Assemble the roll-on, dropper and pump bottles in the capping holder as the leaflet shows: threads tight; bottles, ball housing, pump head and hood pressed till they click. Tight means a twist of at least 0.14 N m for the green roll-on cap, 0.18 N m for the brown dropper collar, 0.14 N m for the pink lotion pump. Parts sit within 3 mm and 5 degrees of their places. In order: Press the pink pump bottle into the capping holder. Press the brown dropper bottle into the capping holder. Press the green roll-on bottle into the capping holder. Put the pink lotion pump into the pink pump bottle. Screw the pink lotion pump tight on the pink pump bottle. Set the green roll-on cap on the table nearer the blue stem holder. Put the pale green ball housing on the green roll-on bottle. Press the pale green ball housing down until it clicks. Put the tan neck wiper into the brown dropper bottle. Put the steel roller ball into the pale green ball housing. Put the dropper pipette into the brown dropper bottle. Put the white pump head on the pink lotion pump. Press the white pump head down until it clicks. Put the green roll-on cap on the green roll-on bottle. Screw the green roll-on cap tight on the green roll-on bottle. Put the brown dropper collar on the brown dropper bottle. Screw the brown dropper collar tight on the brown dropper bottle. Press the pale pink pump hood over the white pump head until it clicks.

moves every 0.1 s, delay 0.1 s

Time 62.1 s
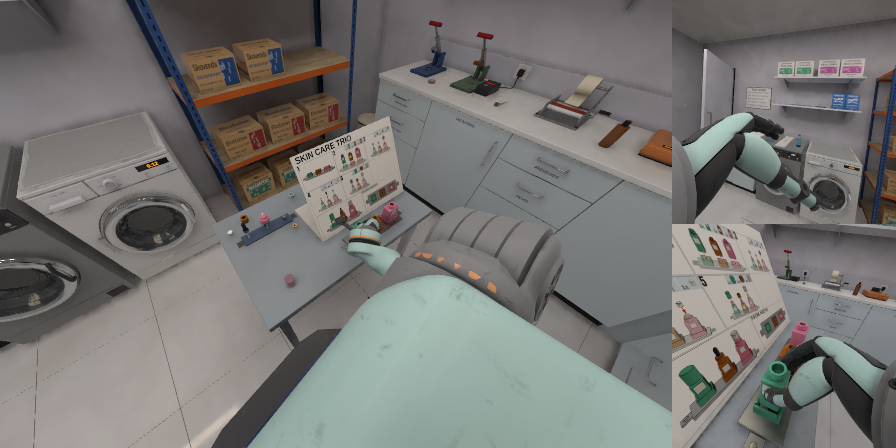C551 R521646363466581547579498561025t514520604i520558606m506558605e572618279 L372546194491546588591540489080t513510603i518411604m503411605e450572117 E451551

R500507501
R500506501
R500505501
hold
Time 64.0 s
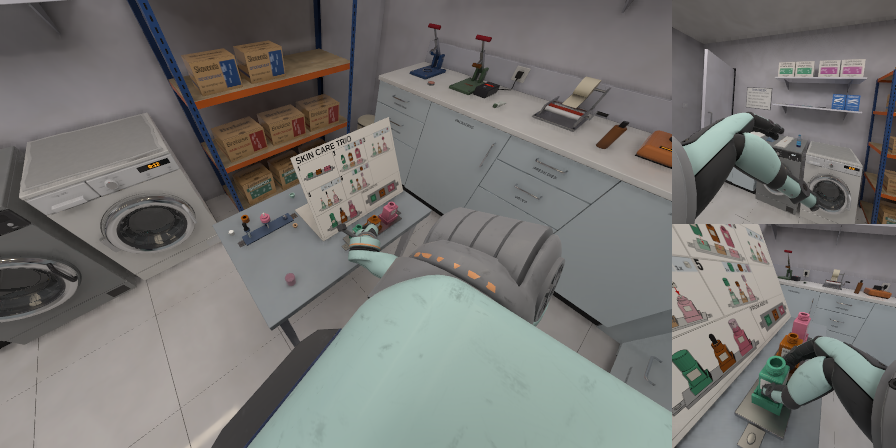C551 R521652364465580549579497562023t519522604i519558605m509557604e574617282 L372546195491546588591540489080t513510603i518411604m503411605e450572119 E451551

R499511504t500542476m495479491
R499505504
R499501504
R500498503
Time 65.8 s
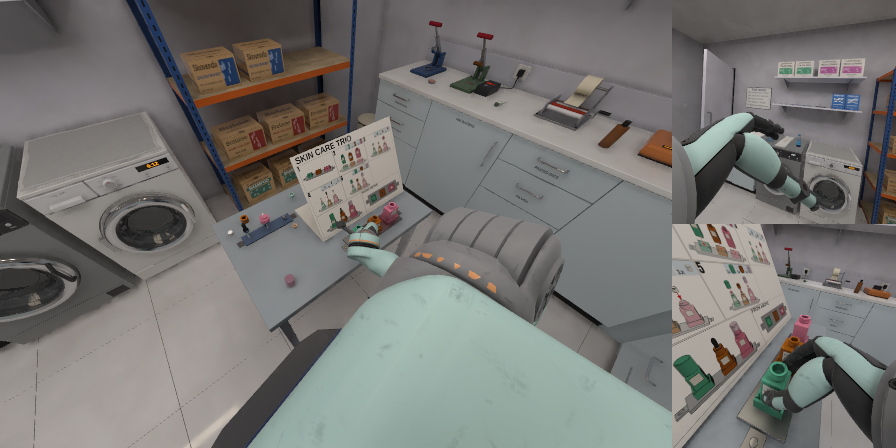C551 R521650363466581547579498561036t514515604i516564606m503563605e573618279 L372546194491546588591540489080t513510603i518411604m503411605e450572117 E451551

Rt499500500i503500499
Ri502500500
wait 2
R500489501e503499502
R498479500t500497501i500503500m500503501e500501502
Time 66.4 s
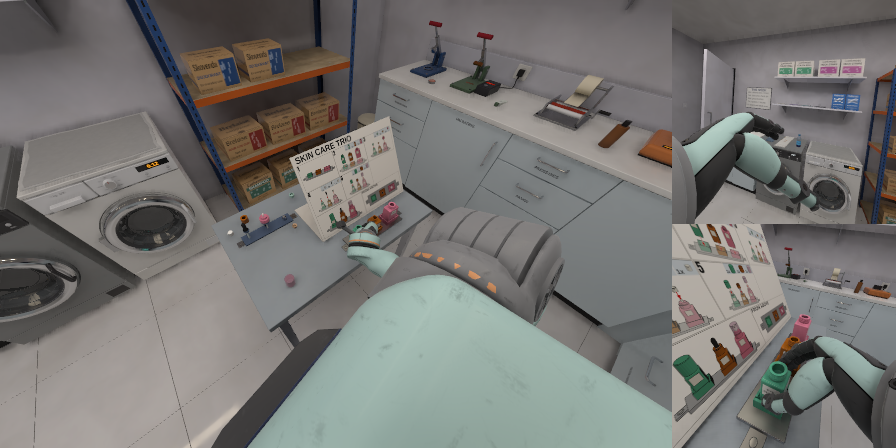C551 R521650363466581547579498561039t513513604i520565605m505565605e573618279 L372546194491546588591540489080t513510603i518411604m503411605e450572117 E451551

R487476496499499499500t500496501i500504500m500504501e489506501
R474478491497497498500m500504500
R462485487495494496500t500498500
R453492485493492494500e464513511
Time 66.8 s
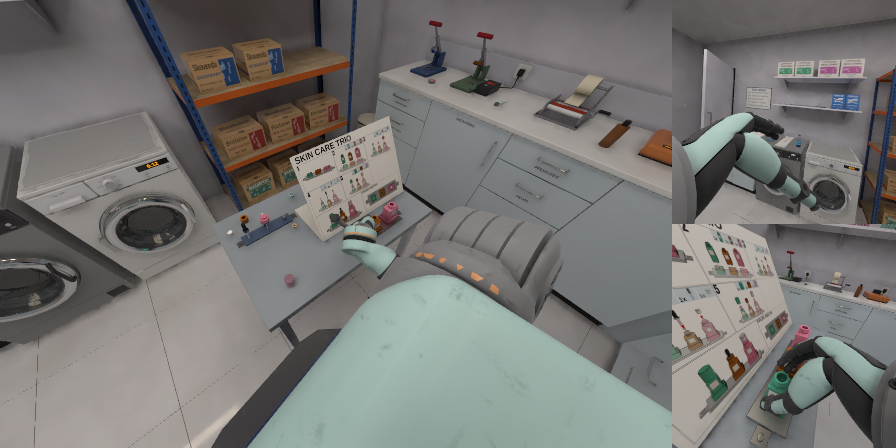C551 R515640361466583545578498563047t513510605i520568606m505572606e567620279 L372546194490546588591540489080t513510603i518411604m503411605e449572117 E451551

R449495487492491493500e462511519
R449497491491490493500e456509518
R449498499491490492500e450506517
R449498506492490492500e446502520
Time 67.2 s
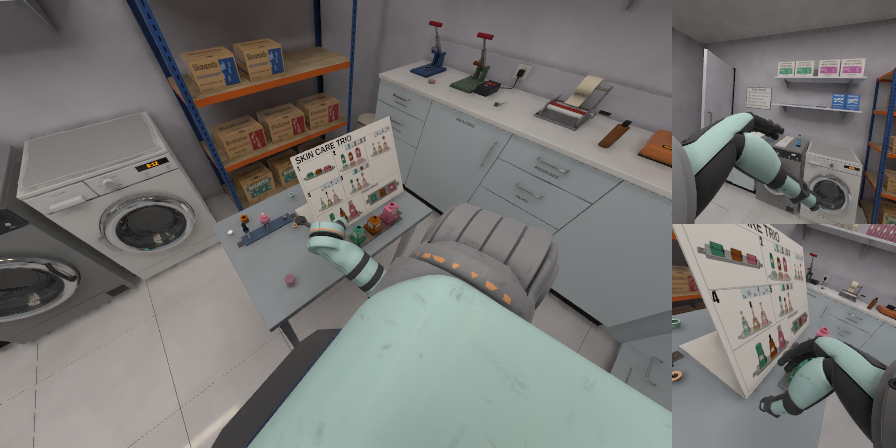C551 R495638354470590530568498573047t512509605i520569605m505569605e550625285 L372546194491546588591540489080t513510603i518411604m503411605e450572117 E451551

R449497513492490492500e448498524
R451497518493490491500e450493529
R452497522493490491500e453487532
R453498525493491491500e456482534
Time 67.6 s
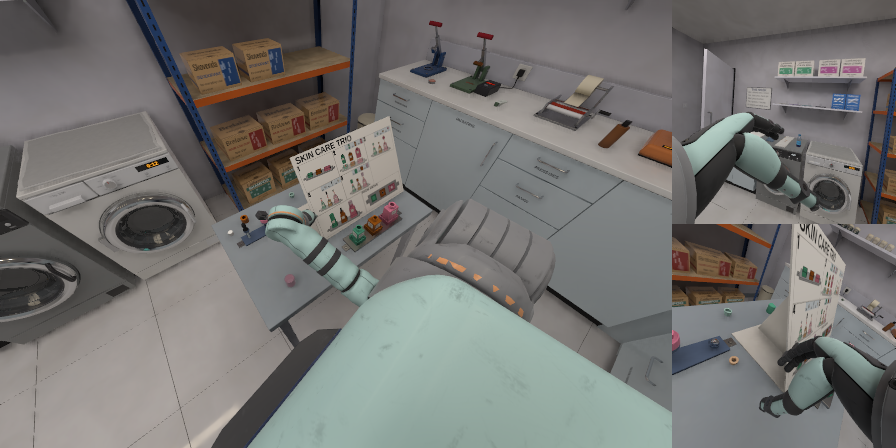C551 R472638358480597516557499582047t512509605i520569605m505569605e527624296 L372546194490546588591540489080t513510603i518411604m503411605e450572117 E451551

R454497527494491491500
R456497527495490492500
R462498523496491493500
R468498519497493494500
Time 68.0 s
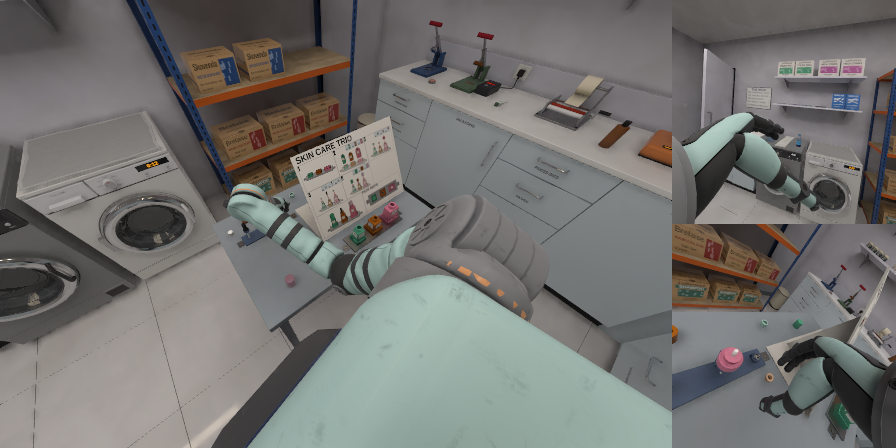C551 R452637368493600504544500590047t512509605i520569605m505569605e508614310 L372546194491546588591540489080t513510603i518411604m503411605e450572117 E451551

R476498515498496496500
R484498511499498498500
R493499506e496491510
Re502497506
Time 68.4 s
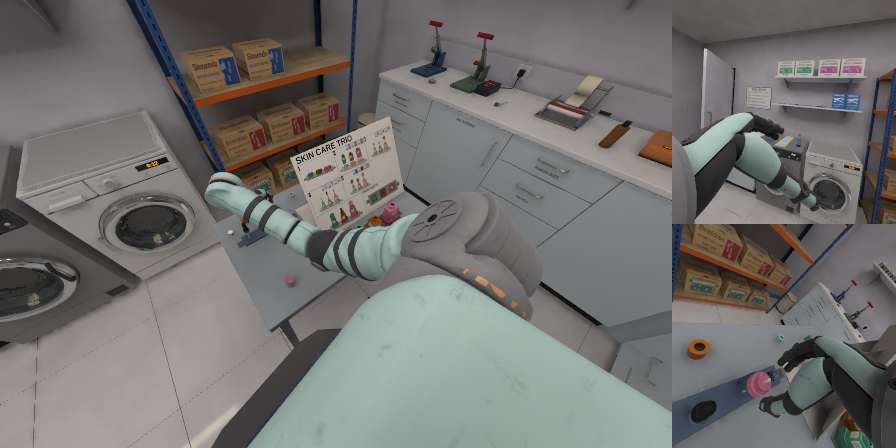C551 R441637373501600500538500593047t512509605i520569605m505569605e497604317 L372546194491546588591540489080t513510603i518411604m503411605e450572116 E451551

R502499501
hold
R502500501
R502506500
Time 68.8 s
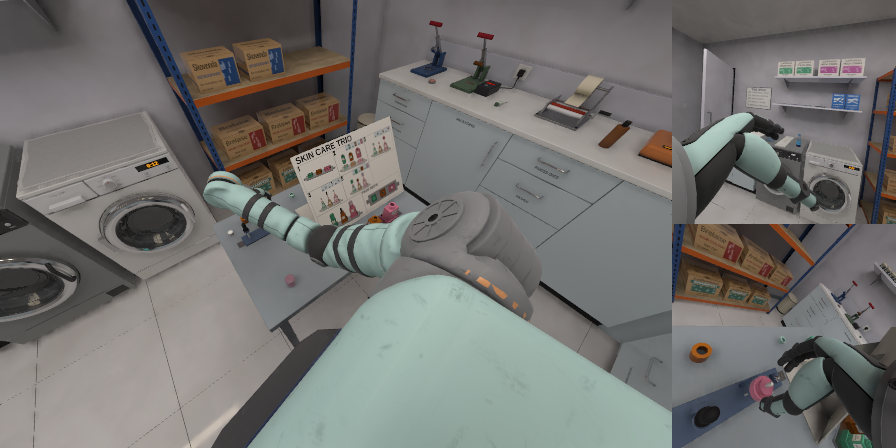C551 R440637374500600500537500593047t512509605i520569605m505569605e497604319 L372546194491546588591540489080t513510603i518411604m503411605e450572116 E451551

R502512500t500503500i500497500m500497500
R502515500500499501500i500499500m500499500
R502514501t501510499i500496500m500496500
R501511500t500501500i500499500m501500500
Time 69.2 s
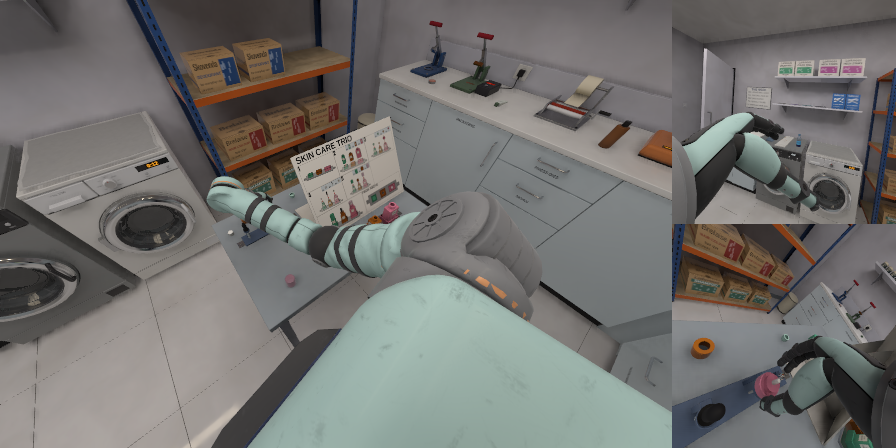C551 R440642374500600500537500593044t513511605i520567606m505568605e499604319 L372546194491546588591540489080t513510603i518411604m503411605e450572117 E451551

R501508500t500507499i500495499m500495499
R501504500t500498500i500499500m500499500
hold
Rt500497500
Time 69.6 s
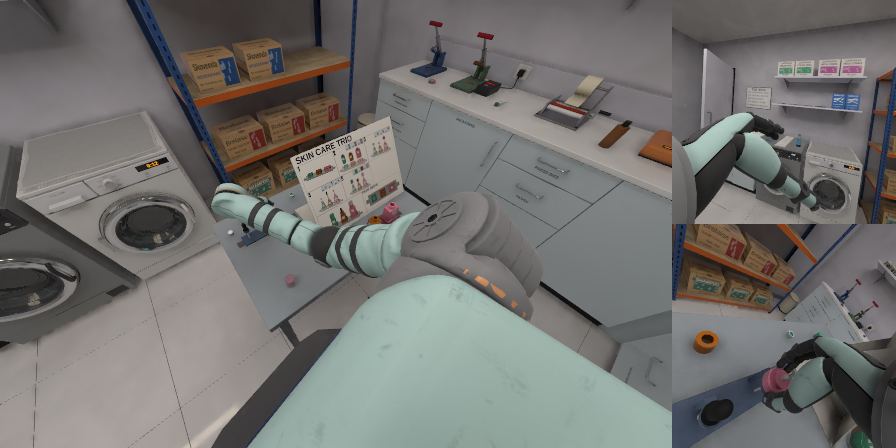C551 R440646374500600500536500593035t513516604i520564605m505565605e499605319 L372546194491546588591540489080t513510603i518411604m503411605e450572116 E451551

Rt500504500i500495500m500496500
hold
Ri500495500m500495500
Rt500504500i500495500m500496500
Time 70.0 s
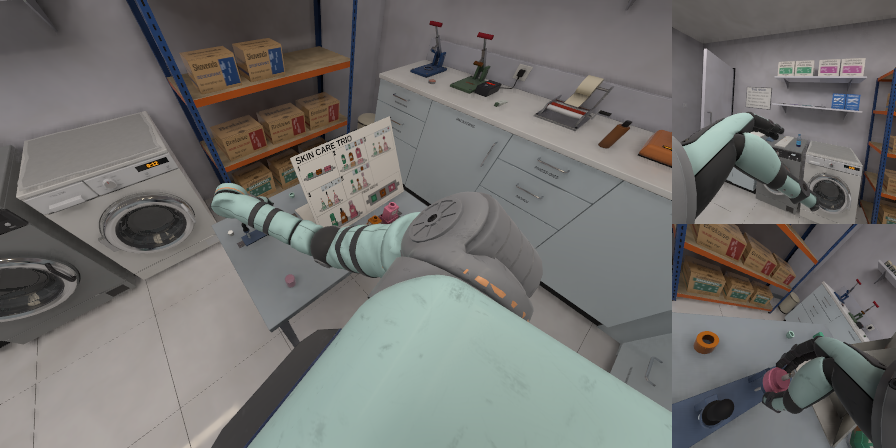C551 R440646374500600500536500593032t513517604i520561605m505562605e499605319 L372546194491546588591540489080t513510603i518411604m503411605e450572117 E451551

Rt500499500i500499500m500496500
Rm500495500
Rt500507499i500496499m500498499
Rt501516496i499492498m500496498
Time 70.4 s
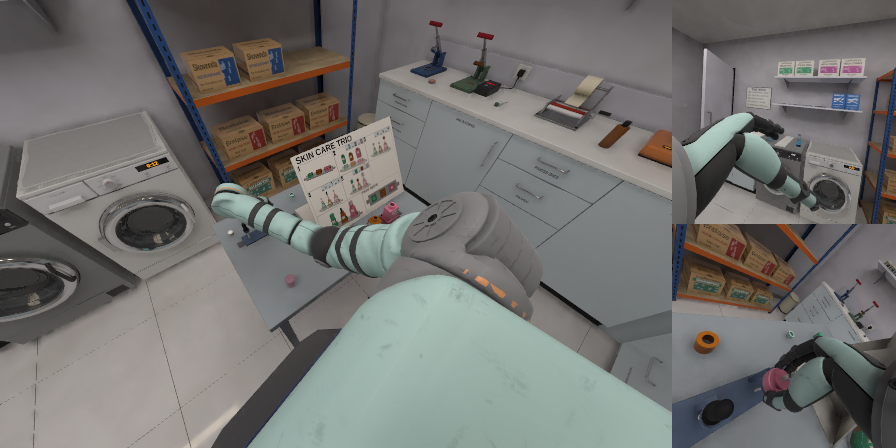C551 R440646374500600500536500593029t513517605i520559606m505559605e499605319 L372546194491546588591540489080t513510603i518411604m503411605e450572117 E451551

Rt501517496
Rt501514497m500495499
Rt501514497i499492498m500493498
hold
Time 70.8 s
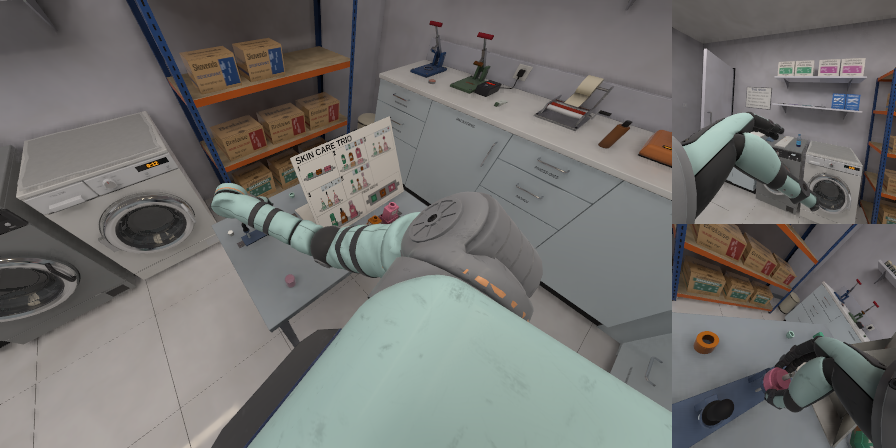C551 R440646374500600500536500593026t513520604i520558605m505559605e499605319 L372546194491546588591540489080t513510603i518411604m503411605e450572116 E451551

Rt502515497
Rt502515496
Ri499491498
Rt502516496m499492498
hold
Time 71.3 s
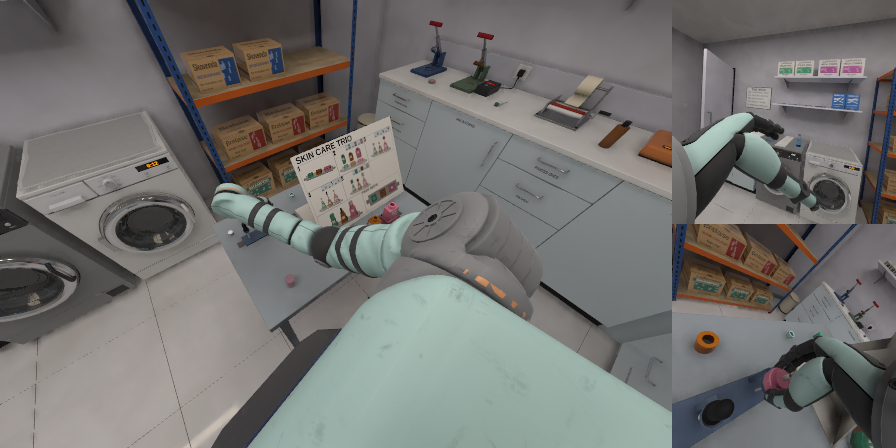C551 R440646374500600500536500593026t513520604i520558605m506559605e499605319 L372546194491546588591540489080t513510603i518411604m503411605e450572117 E451551

R503498500t502517496
Rt502517495m500492497
Ri498490498
Rt502518495
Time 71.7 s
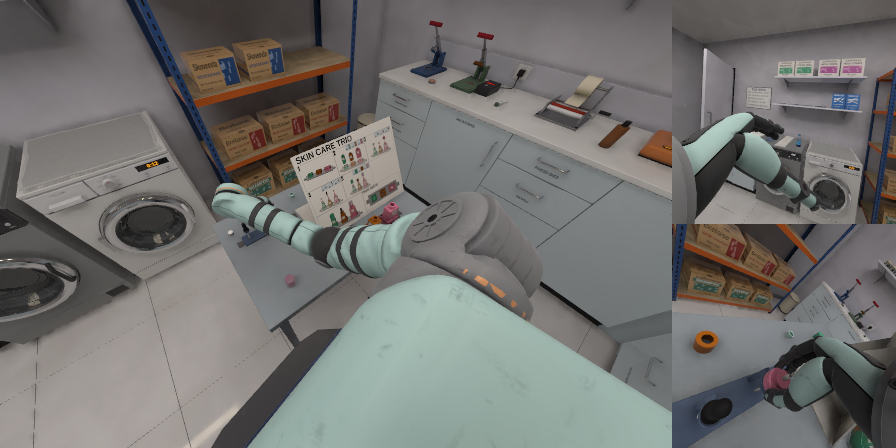C551 R440646374500600500536500593026t513520604i520558605m505559605e499605319 L372546194491546588591540489080t513510603i518411604m503411605e450572117 E451551

Ri498490497
R501498500t501519495m500492497
R501491500i499489497
R502481500
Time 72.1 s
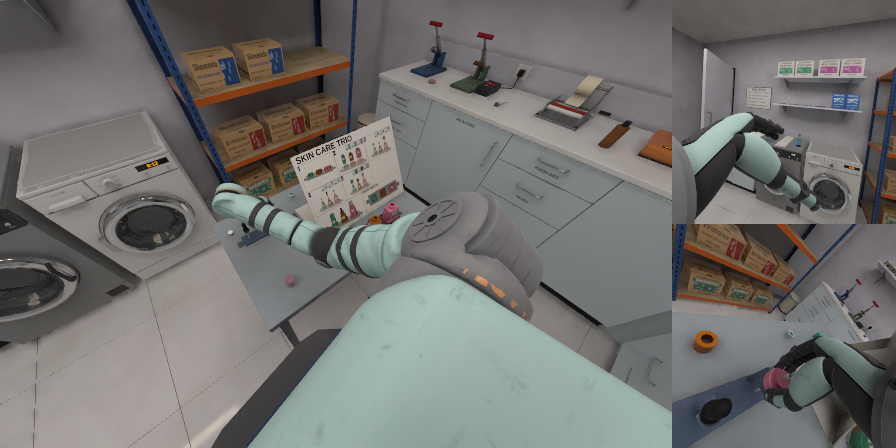C551 R440646374500600500536500593025t513520604i520558605m505558605e499605319 L372546194491546588591540489080t513510603i518411604m503411605e450572117 E451551

R502471500
R504465499
R518468493500497500500
R534476487500492500500e525522489
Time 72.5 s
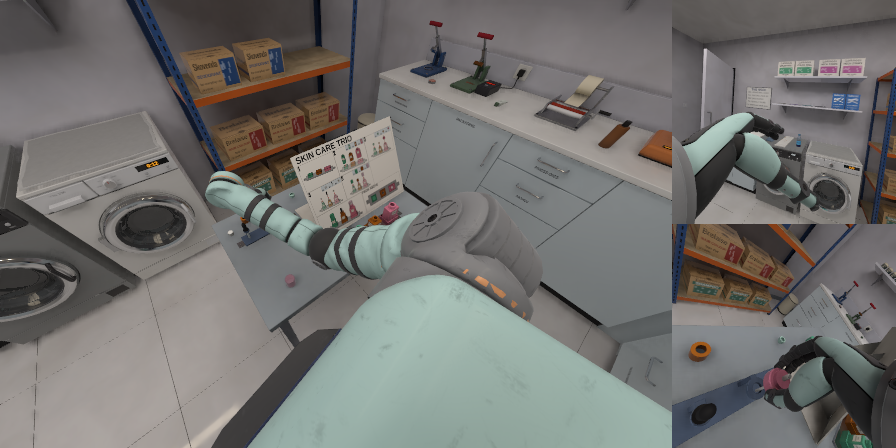C551 R441635374499600500536500593025t513520604i520557605m505558605e498605318 L372546194491546588591540489080t513510603i518411604m503411605e450572116 E451551

R542486484500487499500e537525490
R542493484499483499500e542523491
R540496485499482499500e545519493
R539497486500481499500t503520494i498490497
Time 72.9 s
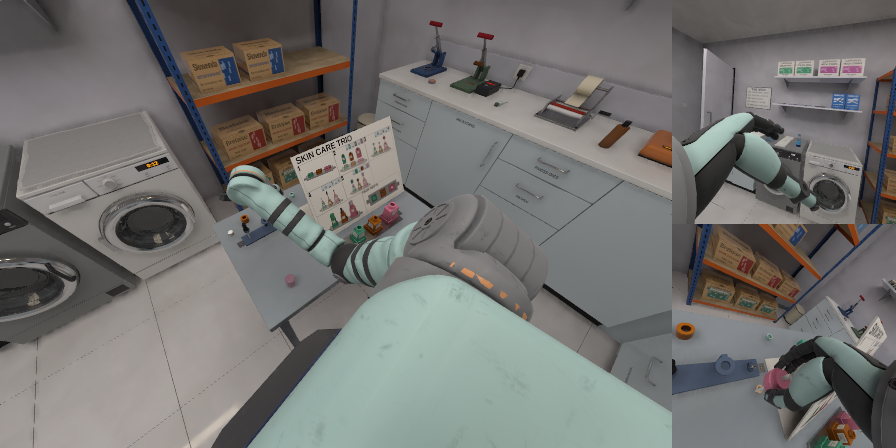C551 R456627368499600500519500598025t513520604i520557605m505558605e513615314 L372546194491546588591540489080t513510603i518411604m503411605e450572117 E451551

R538497488500481499500
R539497491499481500500
R540498494499481500500e556500502
R541498497499481499500e559493505
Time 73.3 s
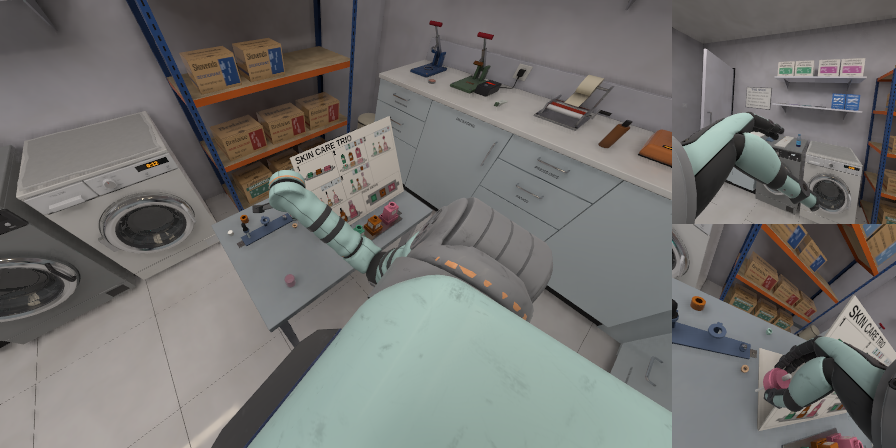C551 R473626363499600500490500600025t513520604i520558605m505558605e534620312 L372546194491546588591540489080t513510603i518411604m503411605e450572117 E451551

R541498501499480499500e560488505
R541498505499481500500
R539498508499481500500
R538497510500481500500
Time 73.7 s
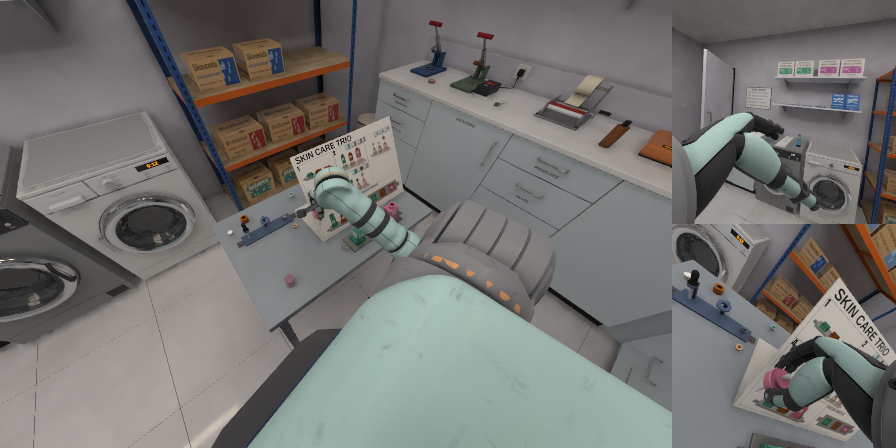C551 R490625363500600500462500593025t513520604i520558605m505558605e559615314 L372546194491546588591540489080t513510603i518411604m503411605e450572117 E451551

R537497513500481500500
R537497515500481500500
R536498516500481500500
R536498517500482499500e525482495
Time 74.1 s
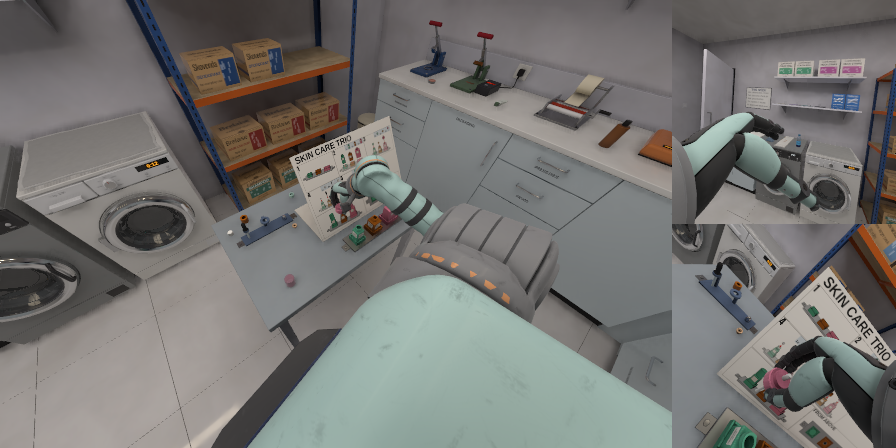C551 R507624368500600500437500578025t513520604i520558605m505558605e580604312 L372546194491546588591540489080t513510603i518411604m503411605e449572117 E451551

R537498516500482499500e519484496
R537498516500481499500e516484498
R536498516500481499500e513485501
R536498516500481500500e509486504
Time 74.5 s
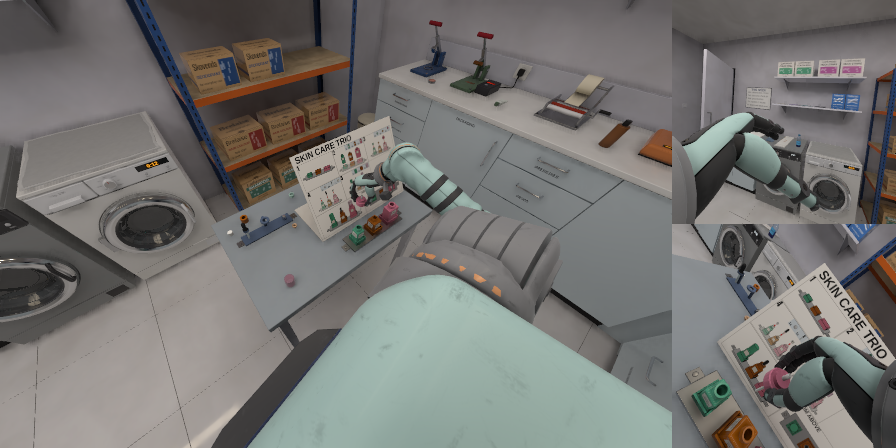C551 R523624375500600500418500557025t513520604i520558605m505558605e589597311 L372546194491546588591540489080t513510603i518411604m503411605e449572117 E451551

R536498516500481500500e506487507
R536498517500482499500e504487510
R540500518500484499500e502489511
R542504519500487500500t501519494
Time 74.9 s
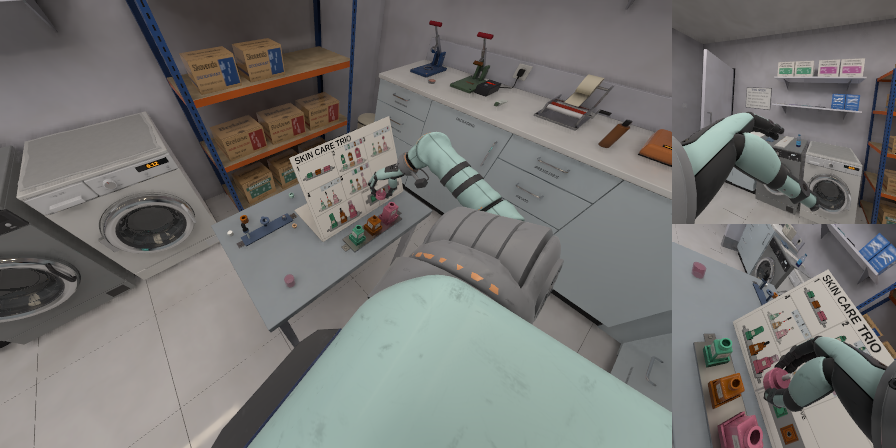C551 R539623382500600500405500532025t513520604i520558605m505558605e592591313 L372546194491546588591540489080t513510603i518411604m503411605e449572117 E451551

R528516513500493500500
R510528505
R501529501
R498521500501498499500
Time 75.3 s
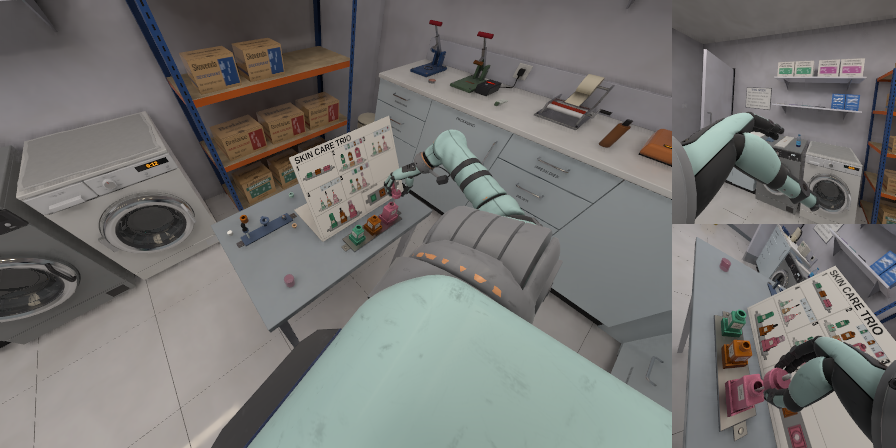C551 R551630387499600499402499520025t513520604i520558605m505558605e590591316 L372545194490546588591540489080t513510603i518411604m503411605e449572116 E451551

R498510500501489499500
R499502500500478499500
R500502500500470499500
R499502501500464499500
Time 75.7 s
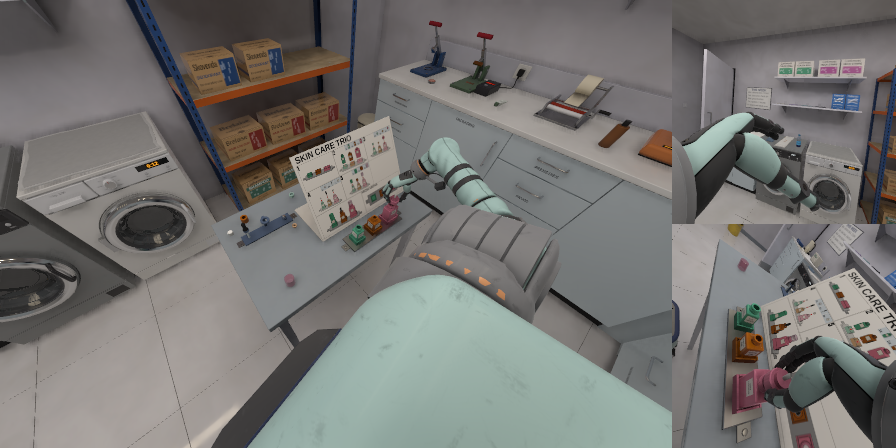C551 R551636388500600500400500503025t513520604i520557605m505558605e587592320 L372546194491546588591540489080t513510603i518411604m503411605e449572117 E451551

R499502502499462499500
R500500502499462500500
R500499501500462500500
R500498500500463499500
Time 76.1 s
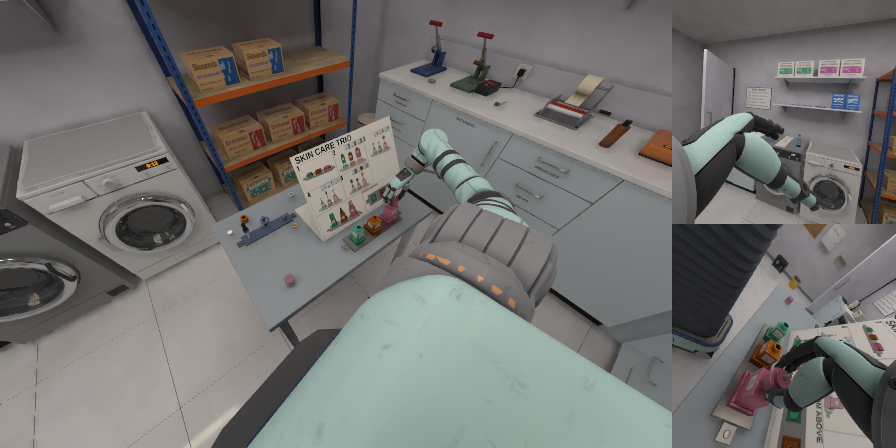C551 R551637387500600500413500450025t513520604i520558605m505559605e580587331 L372545194491546588591540489080t513510603i518411604m503411605e449572116 E451551

R499497500500467499500
R499497500500473499500
R500498500500484499500
R500499500
